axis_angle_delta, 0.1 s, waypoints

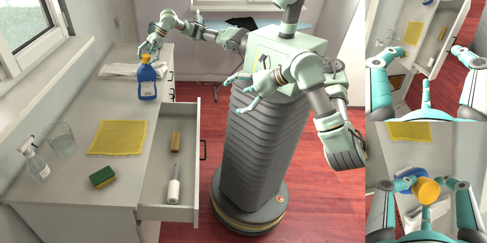R 409 -552 1158, 59 -15 -79, 19 -93 32, 44, tips 0 -30 145, 22 14 144, -30 17 146. L 394 79 1248, 25 -71 -66, -97 -16 -19, 105, tips 0 64 147, 51 -29 147, -51 -29 147. Camera 979 524 1724, -46 -61 -64, -79 62 -2

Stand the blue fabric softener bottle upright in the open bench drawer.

right position: 1.2 14.7 0.2; rotation: -0.01 0.05 1.00 27.6; gripper: 3.0; thumb: 0.0 4.0 -2.3; index: -3.8 -2.4 -3.1; middle: 4.6 -2.8 -3.7
left position: 5.7 1.9 -15.1; rotation: -0.16 0.46 0.88 24.0; gripper: 7.1; thumb: 0.0 -1.8 0.0; index: -1.5 0.9 0.0; middle: 1.5 0.9 0.0
